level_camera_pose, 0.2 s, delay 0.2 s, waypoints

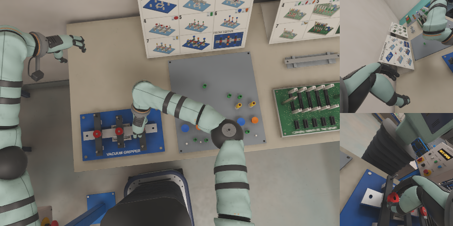R -113 970 108, -5 100 2, -33 0 -95, 22, tips 13 23 104, 19 58 105, 5 58 105. L -300 746 311, 0 100 0, -79 0 -62, 50, tips 13 -8 105, 20 -71 106, 5 -71 106. Base. Camera 1042, 0 99 17, 100 0 0
R472742277495600502467500405022t500500500i500500500m500500500 L425687328500600500421500438050t500500500i500500500m500500500 B500500500

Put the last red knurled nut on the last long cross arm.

R471743277496600503443500418008t501513496i499493499m500493498 Li500499500m500499500
